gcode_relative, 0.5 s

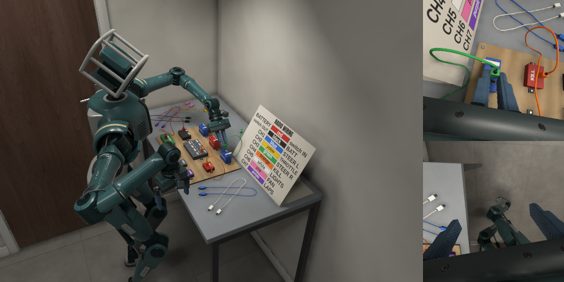R 260 -417 205, -1 1 -100, -81 -58 0, 110. L 505 61 96, 23 -63 -74, -94 -35 1, 13. Base. Camera 321 -1362 1109, 7 82 -57, 100 -9 -1

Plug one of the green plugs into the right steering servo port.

T2 G91 G1 X-5.9 Y3.0 Z-7.7 A0.4 B-0.7 C-0.2 S0.0
